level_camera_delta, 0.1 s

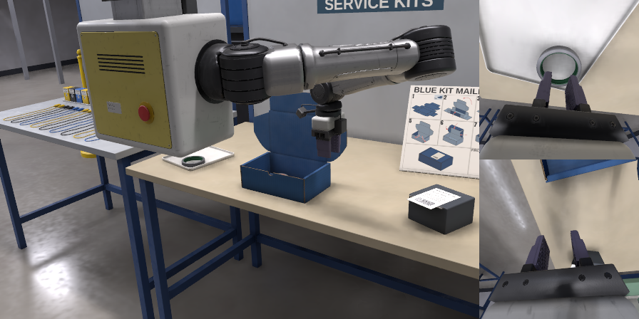R 219 437 1264, 0 100 0, 64 0 77, 39. L -219 549 1724, 0 100 0, 78 0 -63, 27. Base. Camera 1416, -2 33 94, 100 7 0

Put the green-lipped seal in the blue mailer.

L500505500
